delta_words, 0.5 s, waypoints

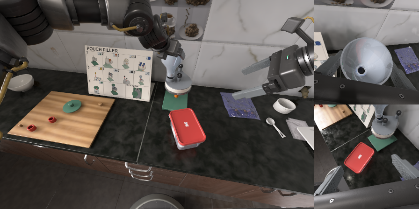R 255 244 303, -50 77 40, 54 -9 84, 110. L 66 283 552, 39 65 65, 86 -2 -50, 98. Base. Camera 612, 0 75 66, 100 0 0

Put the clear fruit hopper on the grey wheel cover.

R right 1 L right 6 down 10 away 8 tipaway 0 close 10 B500500500
